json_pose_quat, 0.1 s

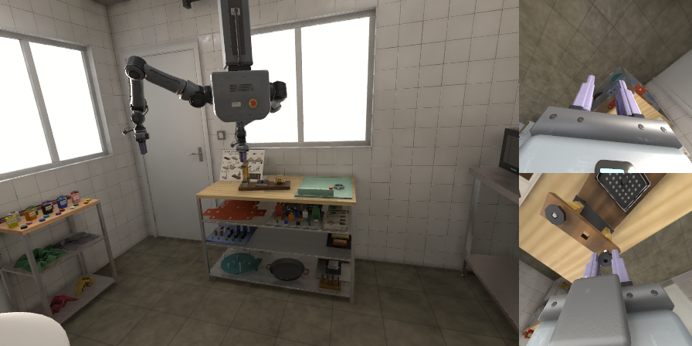R 392 -42 244, 0 0 -100, -83 -55 0, 25. L 169 619 416, 0 0 -100, 100 0 0, 40. Base. Camera -1606 239 655, 95 -19 -25, -21 -97 -7
{"right": {"position": [0.392, -0.042, 0.244], "rotation": [0.000, 0.881, -0.474, -0.002], "gripper": 0.025}, "left": {"position": [0.169, 0.619, 0.416], "rotation": [0.001, -0.707, -0.707, 0.000], "gripper": 0.040}, "base": [0.000, 0.000, 0.000]}

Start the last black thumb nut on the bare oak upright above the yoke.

{"right": {"position": [0.392, -0.041, 0.238], "rotation": [-0.002, 0.881, -0.474, 0.002], "gripper": 0.000}}
